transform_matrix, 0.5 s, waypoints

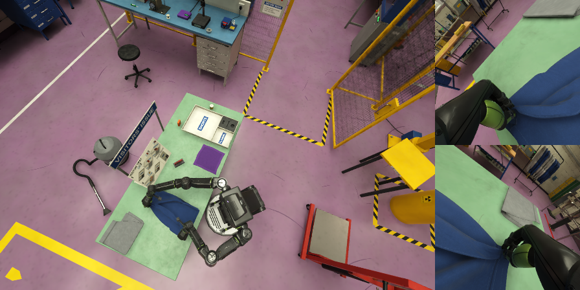R 699 -350 47, 1 0 -100, 86 52 0, 0, tips 15 51 122, 23 61 126, 4 63 123, -13 59 121, -27 60 110. L 504 4 58, -11 -6 -99, -86 -49 13, 0, tips 18 -35 124, 21 -49 125, 5 -45 125, -13 -47 122, -28 -49 109. Base. Camera 329 43 1893, -22 -35 -91, -91 40 7
right matrix: -0.517 0.856 0.006 0.699 0.856 0.517 -0.002 -0.350 -0.004 0.004 -1.000 0.047; gripper: 0.000; thumb: 0.015 0.051 0.122; index: 0.023 0.061 0.126; middle: 0.004 0.063 0.123; ring: -0.013 0.059 0.121; little: -0.027 0.060 0.110
left matrix: 0.494 -0.862 -0.111 0.504 -0.869 -0.491 -0.059 0.004 -0.004 0.126 -0.992 0.058; gripper: 0.000; thumb: 0.018 -0.035 0.124; index: 0.021 -0.049 0.125; middle: 0.005 -0.045 0.125; ring: -0.013 -0.047 0.122; little: -0.028 -0.049 0.109
base: 0.000 0.000 0.000

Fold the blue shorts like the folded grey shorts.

right matrix: -0.516 0.857 0.008 0.705 0.857 0.516 -0.003 -0.345 -0.006 0.005 -1.000 0.039; thumb: 0.020 0.078 0.104; index: 0.020 0.040 0.117; middle: 0.004 0.059 0.122; ring: -0.012 0.059 0.121
left matrix: 0.512 -0.851 -0.121 0.516 -0.859 -0.507 -0.072 0.016 0.000 0.141 -0.990 0.038; thumb: 0.020 -0.069 0.107; index: 0.018 -0.027 0.114; middle: 0.006 -0.036 0.120; ring: -0.013 -0.048 0.122; little: -0.028 -0.050 0.109
